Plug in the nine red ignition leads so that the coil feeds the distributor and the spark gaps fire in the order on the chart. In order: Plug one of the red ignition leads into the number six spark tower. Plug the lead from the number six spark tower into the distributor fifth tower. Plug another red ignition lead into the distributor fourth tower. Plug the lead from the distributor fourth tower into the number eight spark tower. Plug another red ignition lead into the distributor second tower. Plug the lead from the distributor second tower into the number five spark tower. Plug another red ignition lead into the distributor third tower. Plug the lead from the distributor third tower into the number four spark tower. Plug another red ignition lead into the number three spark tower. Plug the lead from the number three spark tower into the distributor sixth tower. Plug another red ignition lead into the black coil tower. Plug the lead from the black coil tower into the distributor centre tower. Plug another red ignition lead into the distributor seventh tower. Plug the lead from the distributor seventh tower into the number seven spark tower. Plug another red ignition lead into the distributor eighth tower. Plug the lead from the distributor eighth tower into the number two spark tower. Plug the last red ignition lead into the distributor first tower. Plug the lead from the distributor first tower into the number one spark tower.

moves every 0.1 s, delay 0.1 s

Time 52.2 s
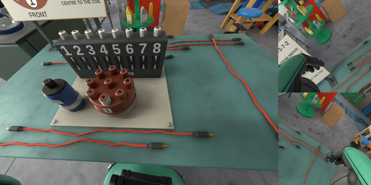C555 R567473289500600501513499599096t515488623i521606624m504606625r487607622l472604602e610489232 L477476329500600500486500401096t515512623i521394624m504394625r487393622l472396602e415482274 E508533

hold
R500496498 L500496498e502501504
R499488496501500500500e499490497 L500488497501500500500e505500509
R499479495e499482496 L499478496e508495510
R499473496501500500500e498477498 L499472495e511489508
R500472497e497476500 L499471497e512486506
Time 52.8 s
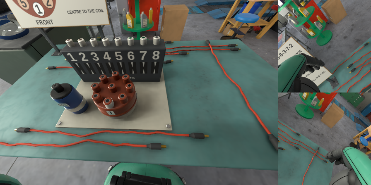C553 R567473290500600502513498599096t515488623i521606624m504606625r487607622l472604602e610491234 L477476331500600501486501401096t515512623i521394624m504394625r487393622l472396602e418488279 E508533

R500475499e497477500 L500476500e510485503
R500479501e498479499 L500480502e508485501
R500482502e499481499 L501482501e506486501
R500481502e499480499 L501481501e508486501
R500480502e498480499 L501481502e509485500
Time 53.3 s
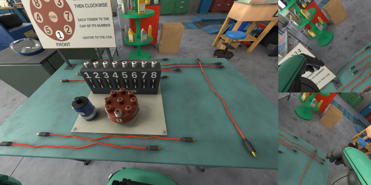C548 R568478298500600502514498599096t515488623i521606624m504606625r487607622l472604602e609496242 L479481339500600501486501401096t515512623i521394624m504394625r487393622l472396602e424497289 E508533

R501484503499500500500e499483500 L500485503e506487500
R500493504e502487498 L500493504499500500500e501491500
R500499503e502494498 L500500503
hold
R501501501 L500501501
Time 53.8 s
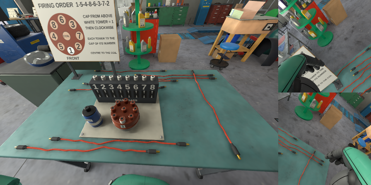C545 R569484305500600501514499599096t515488623i521606624m504606625r487607622l472604602e610500246 L480488346500600500485500401096t515512623i521394624m504394625r487393622l472396602e427502295 E508533

hold
hold
hold
Li501500500r500507501l500501500
Li502500500m501500500r500533498l502518507
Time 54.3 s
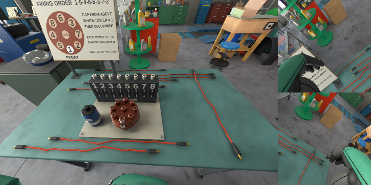C545 R569484304500600501514499599096t515488623i521606624m504606625r487607622l472604602e610500246 L480487345500600500486500401096t515512623i521394624m504394625r487393622l472396602e427502294 E508533

Lm502500500r502561474l505549500
Li502500500r502555453l507563475
Lr504531452l505544455
Lr502506471l503516461
Lr500501491l501501482
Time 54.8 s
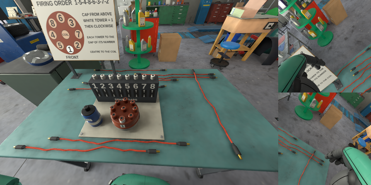C545 R569484304500600501514499599096t515488623i521606624m504606625r487607622l472604602e610500246 L480487345500600500486500401096t515512623i524395624m506394625r490459579l478461582e427502294 E508533

Lr500500494l501499493
Ll501500495
Ri501500500r500494501l500499500 Lr500500498l501500498
Ri502500500m501500500r500467498l502482507 Lr500500499l500500499
Rm502500500r502438474l505451500
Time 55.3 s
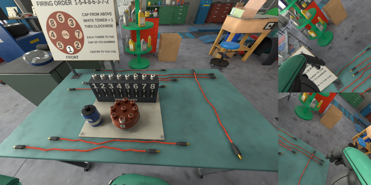C545 R569483304500600501514499599096t515488623i522605624m504606625r487603622l472603603e610500246 L480487345500600500486500401096t515512623i524395624m506394625r490460566l479461560e427502294 E508533

Ri502500500m502500500r502444453l507437474
Rr503469452l505456455
Rl503484459
Rl500500480
Rl501500496
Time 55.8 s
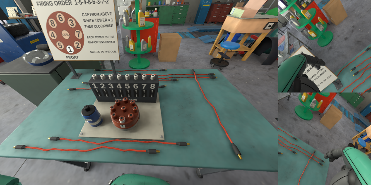C545 R569483304500600501514499599096t515488623i524605624m506606625r490540571l478539564e610500246 L480487345500600500486500401096t515512623i524395624m506394625r490460566l479461560e427502294 E508533

Rr501500498l501500498 E498495
E491479
Rr500500498 E485464
Rr500500498l500500499 E483460
hold
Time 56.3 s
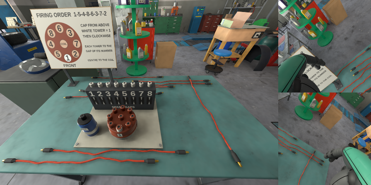C542 R567485306500600501511499599096t515488623i524605624m506606625r490540569l479539561e609501248 L477488344500600500488500401096t515512623i524395624m506394625r490460566l479461560e425504292 E506530

hold
Rr500501499
hold
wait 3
B501499503
B503496513
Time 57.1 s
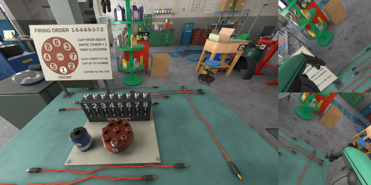C536 R564487307500600501507499600096t515488623i524605624m506606625r490540567l479539560e608503252 L472490342500600500492500400096t515512623i524395624m506394625r490460566l479461560e423506288 E504524

B506491529
B510486545
B514483558
B516481565
B516480568
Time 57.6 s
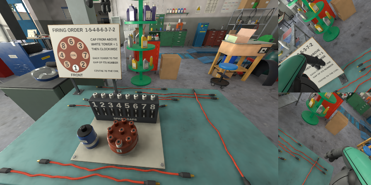C536 R564487307500600501507499600096t515488623i524605624m506606625r490540567l479539560e608503252 L472490342500600500492500400096t515512623i524395624m506394625r490460566l479461560e423506288 E504524

L499500500 B515481565
B513483557
B510487544
B506492528
hold
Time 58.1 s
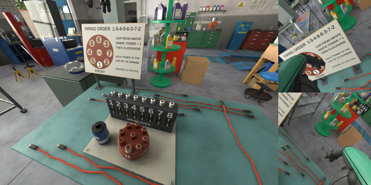C536 R564487307500600501507499600096t515488623i524605624m506606625r490540567l479539560e608503252 L472490342500600500492500400096t515512623i524395624m506394625r490460566l479461560e423506287 E504524

hold
hold
hold
hold
hold
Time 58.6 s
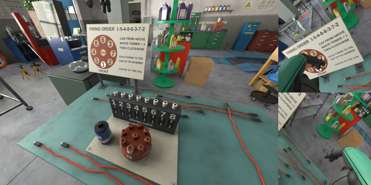C536 R564487307500600501507499600096t515488623i524605624m506606625r490540567l479539560e609503252 L472490342500600500492500400096t515512623i524395624m506394625r490460566l479461560e423506288 E504524

hold
hold
E496502
E476510
E445524
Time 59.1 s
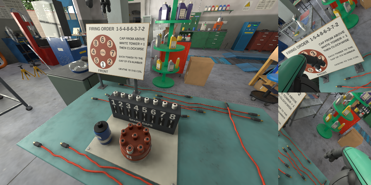C536 R564487308500600501507499600096t515488623i524605624m506606625r490540567l479539560e608503252 L472490342500600500493500400096t515512623i524395624m506394625r490460566l479461560e423506288 E504524

E413537
E395545
E397544
E420534
hold
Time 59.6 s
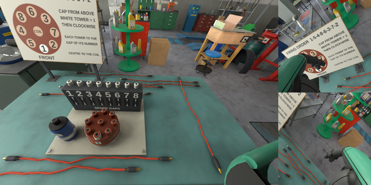C546 R527483328499600501467499595096t515488623i524605624m506606625r490540567l479539560e590500294 L429487324500600500532500405096t515512623i524395624m506394625r490460566l479461560e405502255 E480534

hold
hold
hold
hold
hold
hold
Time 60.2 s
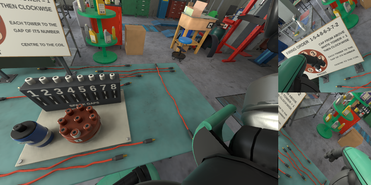C548 R510482332499600501453499588096t515488623i524605624m506606625r490540567l479539560e578499309 L414486312500600500547500412096t515512623i524395624m506394625r490460566l479461560e402501240 E471538

R503510507501502502500t500505501i500492501m500495500e513506497 L500486499503502501500t500495501i500508501m500505500e501490493
R506523517502505505500t500510501i500486501m500489500e526511493 L496472497507505502500t500490501i500514501m500511500e501481484
R511535529501511507500t500511501i500486500m500488500e531519492 L482470489511511505500t500489501i500514500m500512500e488489474
R513542538500517508500t500513500i500489500m500488500e526525496 L467481480512517508500t500487500i500511500m500512500e475507468
R512547543498522507500t500512500i500488500m500488500e520525499 L456501469507519509500t500488500i500512500m500512500e468520464
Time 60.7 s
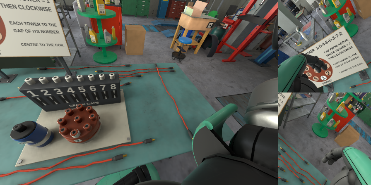C548 R513493341492600503463495593080t515498624i524590625m506595625r490540567l479539560e585503307 L409476310496599511536512407079t515502624i524410625m506405625r490460566l479461560e400497234 E471538

R512548543498525505500t500513500i500487500m500488500 L453521461500517509500t500487500i500513500m500512500
R514546541498526504500t500513500i500488500m500488500 L458531456495513509500t500487500i500512500m500512500
R516546539498527503500t500512500i500488500m500488500 L463534453493511509500t500488500i500512500m500512500
R518546537498528502500t500510500i500489500m500488500 L467535453492510508500t500490500i500511500m500512500
R517546536498528501500t500509500i500495500m500488500 L469537453491509508500t500491500i500505500m500512500
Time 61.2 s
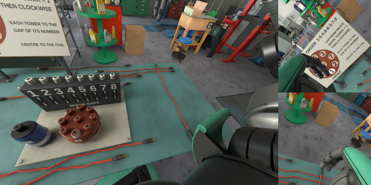C548 R520516361485599503504497600045t515516624i524574625m506578625r490540567l479539560e593514307 L388487291484598512510514401045t515484624i524426625m506422625r490460566l479461560e385511214 E471538

R517546535499527501500t500509500i500496500m500495500 L470539452490509507500t500492500i500504500m500505500
R517546533500527500500t500503500m500496500 L472537453490508506500t500497500m500504500
R518547531500528500500t500503500 L479529463493506505500t500497500
R517547530501528499500t500504499i499497499m500496499r500500499l500500499e489507509 L487518476495504503500t500496499i499503499m500504499l500500499
R517548529502528499500t500502500i499500500m500499500e486506510 L494509489t500498500i499500500m500501500
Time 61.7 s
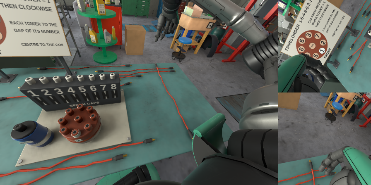C548 R530543382486599509556501583026t515526624i524566625m506567625r490540567l479539560e591520310 L372507266472596501493499400026t515474624i524434625m506433625r490460566l479461560e380523191 E471538

R517549527503528499500i500501500e484507511 Li500499500
R516551525504527498500 L500501500
R515552523505527498500i501500500l500500501 Li501500500
R512555521507527497500
R509555519507525497500
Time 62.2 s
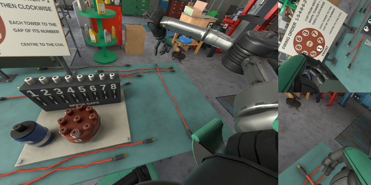C548 R539570396495598519589495545024t515527624i524566625m506566625r490540566l479539560e582525316 L371508264471596500492497400024t515473624i524434625m506434625r490460566l478461559e381524187 E471538

R504545513506518498500
R500530508505512499500
R499514503503506499500
R499504500
hold
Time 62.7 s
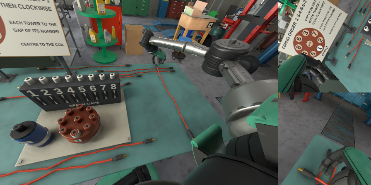C548 R540587401504596527597490520024t515527624i524566625m506566625r490540566l479539560e571533320 L371508264471596500492497400024t515473624i524434625m506434625r490460566l478461559e381524187 E471538

hold
R503505507500501500500
R507510513500503500500
R509512515500504500500
R508511515500504500500
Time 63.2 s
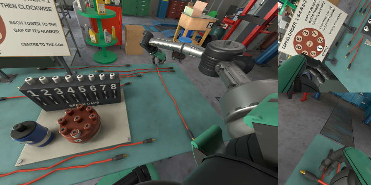C548 R542590405505596527598490518024t515527624i524566625m506566625r490540566l479539560e568534321 L371508264471596500492497400024t515473624i524434625m506434625r490460566l478461559e381524187 E471538

R505511511
R501510506
R500509503
R500509502
R500507501
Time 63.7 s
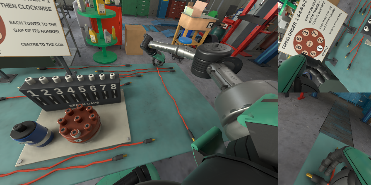C548 R544596409506596527598490515024t515527624i524566625m506566625r490540566l479539560e563537322 L371508264471596500492497400024t515473624i524434625m506434625r490460566l478461559e381524187 E471538

R500505500
hold
hold
hold
Rt500503500i500498500m500497500
Rt500505500i500495500m500495500
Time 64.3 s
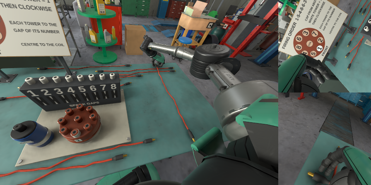C548 R544598409506596527598490515024t515528624i524566625m506566625r490540566l479539560e562538322 L371508264471596500492497400024t515473624i524434625m506434625r490460566l478461559e381524187 E471538

Rm500495500
Rt499505500i500495500m500495500
Rt499504500i500495500m500495500
Rt499504500i500495500m500495500
R500501500t500505498i499498499m500498498l500500499
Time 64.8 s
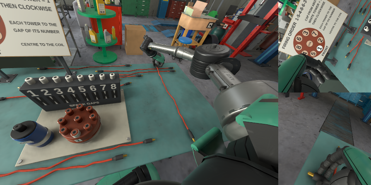C548 R544598409506596527598490515012t515533625i524560626m506560626r490540566l479539560e562538322 L371508264471596500492497400024t515473624i524434625m506434625r490460566l478461559e381524187 E471538

R500502500t501514495i498494497m500494496r500500498l500501498
R500503500t502524491i497490496m500490495r500500497l501500497
Rt502525490i498488496m499488495l501501497
Rr500500497
Ri498488495m499488494r500500497l501500498
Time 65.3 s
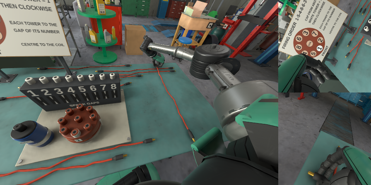C548 R544598409506596527598490515009t516535624i523559625m506559625r490540563l479539557e562538323 L371508264471596500492497400024t515473624i524434625m506434625r490460566l478461559e381524187 E471538

R500503501l500500498
Rr500500497l500500498
hold
Rr500501497l500501498
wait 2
R500492501i498488496r499501499l500501498
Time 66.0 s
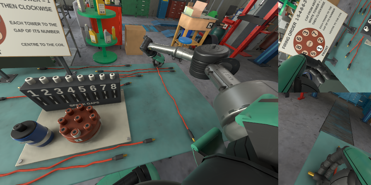C548 R544598409506596527598490515009t515535624i524559625m506559625r491541558l479541553e562538323 L371508264471596500492497400024t515473624i524434625m506434625r490460566l478461559e381524188 E471538

R500482501
R500467501
R500457500t501516494i499492497m500491496r500501499
R501452499
R501456500r500501499
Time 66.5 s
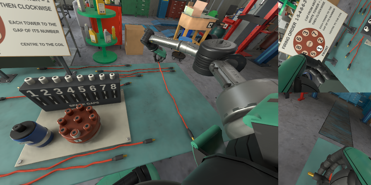C548 R544586409506596527598490515009t515535624i524559625m506559625r490542557l478542551e564533322 L371508264471596500492497400024t515473624i524434625m506434625r490460566l478461559e381524187 E471538

R500472500t501518493
Rt501517494i498493498
hold
hold
hold
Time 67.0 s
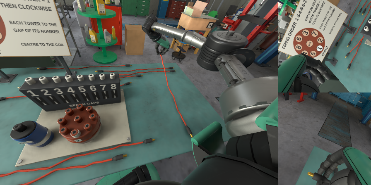C548 R544574409506596527598490515009t515535624i524559625m507559625r490543556l478542551e564528322 L371508264471596500492497400024t515473624i524434625m506434625r490460566l478461559e381524187 E471538

R500499500
B497499500
B488496500
L501499499500500501500 B474490500
L504496496 B460485500
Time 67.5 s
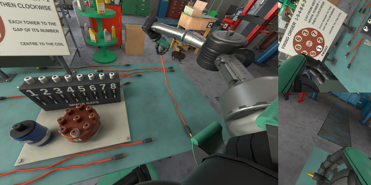C549 R544574409506596526598489515009t515535624i524559625m507559625r490543556l478542551e565528321 L371509264472596499492497400024t515473624i524434625m506434625r490460566l478461559e382524186 E471538

R505497496501500501500 B452482500
B452482500
B458484501
B469489501
B484494500
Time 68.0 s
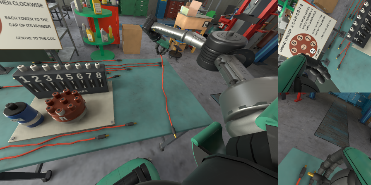C548 R543574410505596528598490515009t515535624i524559625m507559625r490543556l478542551e563529323 L371507264470595500492498400024t515473624i524434625m506434625r490460566l478461559e379524188 E471538

B493493500
B491485500
B485475500
B481469500
B482469500
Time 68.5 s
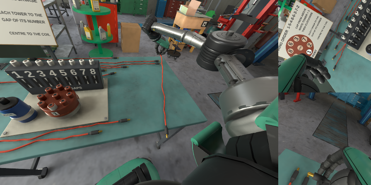C549 R544574409506596527598489515009t515535624i524559625m507559625r490543556l478542551e566528321 L371509264472596499492497400024t515473624i524434625m506434625r490460566l478461559e382524187 E471538

B486476500
B493488500
L492505501
hold
hold
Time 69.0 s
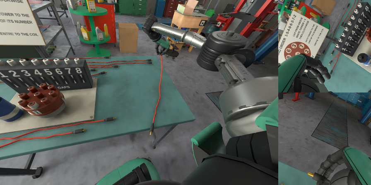C549 R544574409505596527598490515009t515535624i524559625m507559625r490543556l478542551e564529322 L371508264470596499492497400024t515473624i524434625m506434625r490460566l478461559e380524187 E471538

hold
hold
Rt502516495i499492497
hold
hold
